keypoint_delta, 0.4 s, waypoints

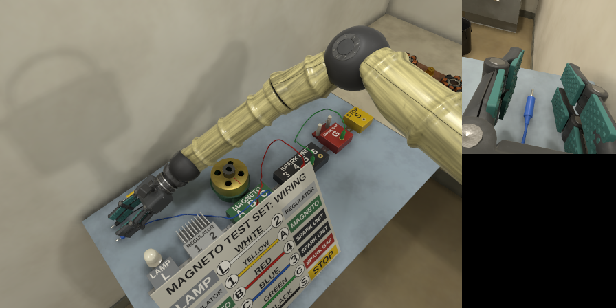R -342 771 349, -77 38 -52, -56 0 83, 44. Camera 1626, -5 81 59, 100 7 0

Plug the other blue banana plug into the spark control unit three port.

R501503499500500501500499501
